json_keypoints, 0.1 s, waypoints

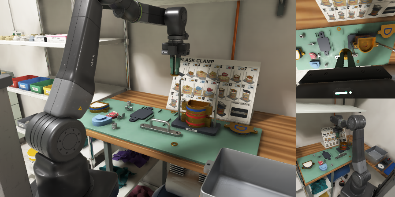R 539 -278 245, 0 0 -100, -32 -95 0, 11. Base. Camera -401 -358 448, 92 20 -33, 20 -98 -2
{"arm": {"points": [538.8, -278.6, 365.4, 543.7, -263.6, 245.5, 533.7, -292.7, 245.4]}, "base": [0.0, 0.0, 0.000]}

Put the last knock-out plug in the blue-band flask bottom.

{"arm": {"points": [513.2, -326.1, 376.6, 516.0, -316.3, 256.7, 509.5, -335.2, 256.6]}, "base": [-0.1, -0.9, 0.000]}
